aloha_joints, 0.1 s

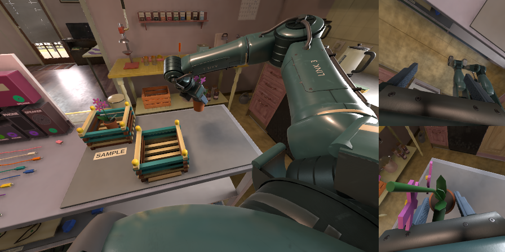R joints 117 42 -122 102 -105 98 128, 501 -340 217, 18 -62 -76, -96 -28 0, 57. L joints 140 92 -130 132 -84 99 -139, 297 357 190, -1 0 -100, -1 -100 0, 110. Torso joints 430. Base. Head -31 43. Camera 100 -43 513, 62 -38 -68, -52 -85 0
[2.449, 1.600, -2.268, 2.309, -1.461, 1.726, -2.421, 1.00, 2.040, 0.740, -2.133, 1.781, -1.834, 1.716, 2.233, 0.52, 0.430, 0.000, 0.000, 0.000, -0.548, 0.750]

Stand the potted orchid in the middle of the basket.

[2.450, 1.600, -2.267, 2.310, -1.460, 1.727, -2.420, 1.00, 2.082, 0.767, -2.143, 1.873, -1.873, 1.660, 2.151, 0.49, 0.430, 0.000, 0.000, 0.000, -0.550, 0.750]
